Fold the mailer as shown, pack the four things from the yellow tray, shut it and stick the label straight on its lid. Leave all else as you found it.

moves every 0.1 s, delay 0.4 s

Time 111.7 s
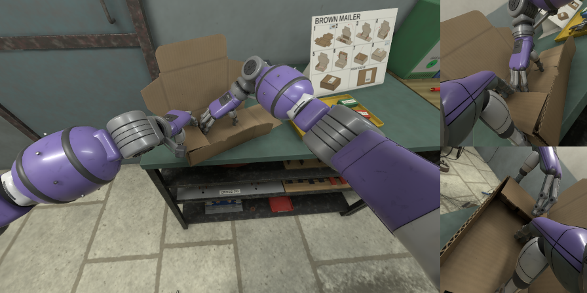C551 R499610362493599514407499464096t516491622i521606624m504607625r487607622e553558302 L474598338507597524473525407092t515507625i521399625m504400625r488399622e399567265 E495551

hold
Lm500501501
hold
hold
hold
hold
hold
Lm501501500
hold
hold
hold
Lm500501500
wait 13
R501505500 Lm500501501
R501507500
R501510500
R501513500 L500502501498500500500
R501515500 L500505503492500502500m500502500
R502517500t501502500 L499509505486500504500
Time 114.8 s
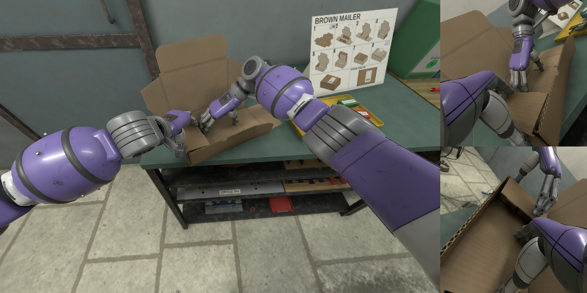C551 R498610362493599514407499464096t516491622i521606624m504607625r487607622e553558302 L474598338507597524473525407092t515507624i521399625m504400625r488399622e399567265 E495551

R502518500t501502501 L500511506482499505500
L502510507483498504500m500503500
L502507505488499503500r499501500
L501505504m500501500
Lm500498500
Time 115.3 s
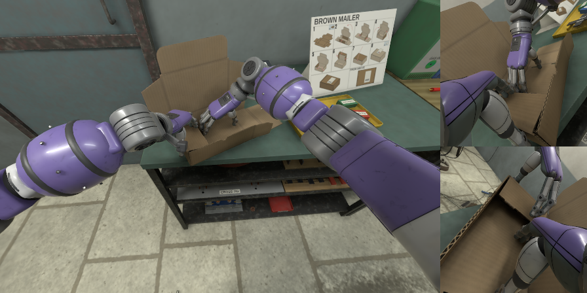C551 R498610363493599515407499464096t517490622i521606624m504606625r487607622e552558303 L473599338504599515473515405092t515507624i521399625m504399625r488399622e401566268 E495551

Rm499502501 Lr500502501
Ri500501499 Lt501498500r500503501
Ri500500499m499503502
Ri500499500 Lt501497501
Ri500498501
